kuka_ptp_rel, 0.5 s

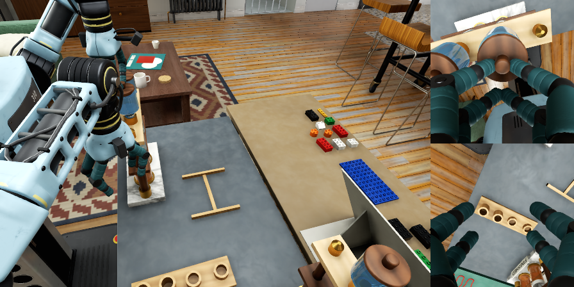R joints 131 63 -98 131 124 -100 39, 312 -200 312, -1 0 -100, 86 50 -1, 58, tips 19 -37 131, 19 37 131, -19 37 131, -19 -37 131. L joints 140 27 -94 106 -43 97 -25, 312 46 397, 0 1 -100, -26 -97 -1, 12, tips 19 14 130, 19 -14 130, -19 -6 129, -19 5 129. Torso joints 582. Base. Camera 405 -601 731, 20 72 -67, 97 -25 2

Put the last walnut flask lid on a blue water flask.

R: GRIP(57.8)
L: PTP_REL {A1 -0.56, A2 0.29, A3 -0.27, A4 1.25, A5 -0.60, A6 -0.97, A7 0.42}
L: GRIP(0.0)
L: SET_index({index_x 0.0, index_y -0.3, index_z 0.9})
L: SET_middle({middle_x 0.0, middle_y -0.4, middle_z 0.9})
L: SET_ring({ring_x 0.0, ring_y 1.2, ring_z 1.0})
